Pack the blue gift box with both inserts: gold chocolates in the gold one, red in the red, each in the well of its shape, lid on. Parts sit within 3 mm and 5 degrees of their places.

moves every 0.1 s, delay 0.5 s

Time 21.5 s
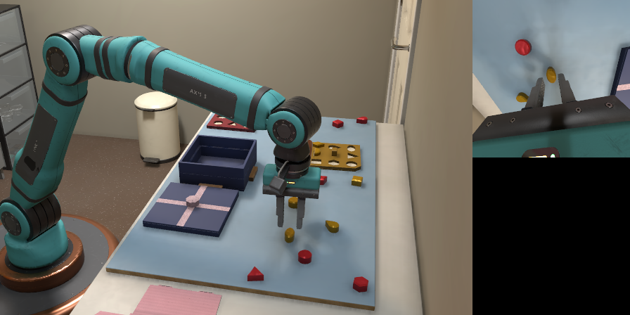C527 R525661485500600500402500519028

R500499503
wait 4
R500503500500502499500
R500508500
R500512500500502500500
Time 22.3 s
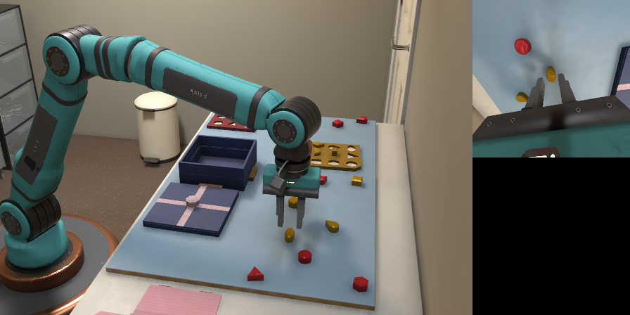C527 R526661485500600500402500519028

R499513501
R499510501
R499506501
hold
hold
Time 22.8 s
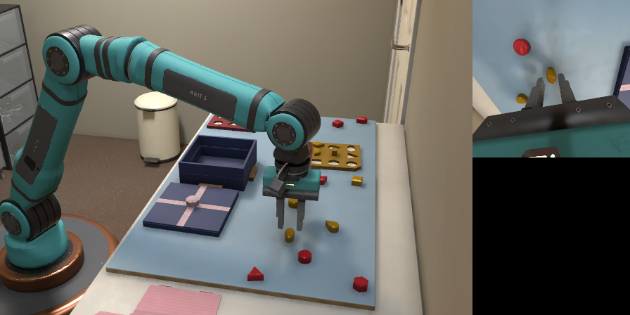C527 R526664485500600500402500521028

R499499501500500500497
hold
R499499501500500500497
hold
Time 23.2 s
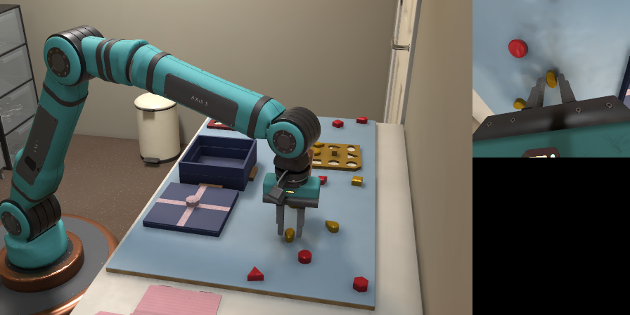C527 R526667485500600500402500521028

R500499501500500500497
hold
R500498501500500500497
hold
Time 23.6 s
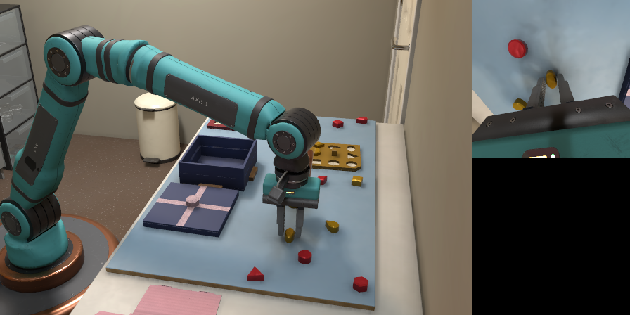C527 R526667485500600500402500521022

R499497501
R499492501
R500485503
R504477510
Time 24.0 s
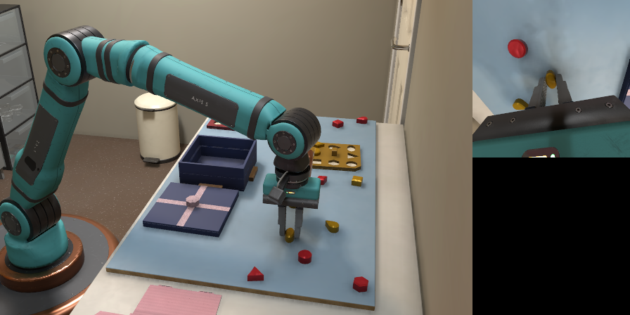C527 R526667485500600500402500521020

R510473520
R518478536
R524486549
R530493559
R531496563500499499500
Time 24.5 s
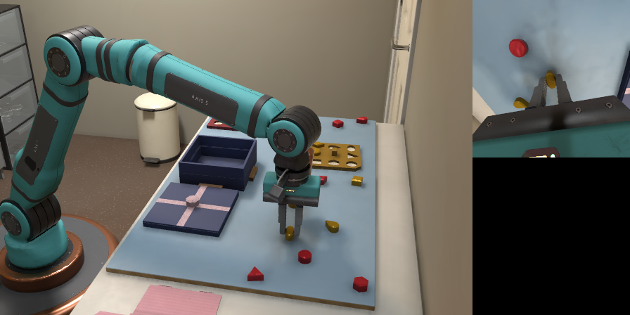C527 R526664486500600501402500521020

R532498565
R532499565
R532499565500499500500
R532499565
